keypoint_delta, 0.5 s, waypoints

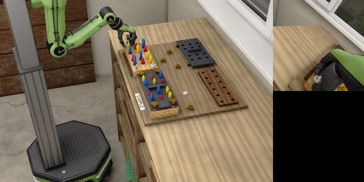R -85 986 1724, 0 100 0, 87 0 50, 24, tips 14 26 124, 23 65 125, 6 65 125, -10 41 60. Base. Camera 1060, -2 60 80, 100 4 0

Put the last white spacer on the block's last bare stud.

R500486500496500497504500502t500499500i500503500m500503500r500499505 B500500500
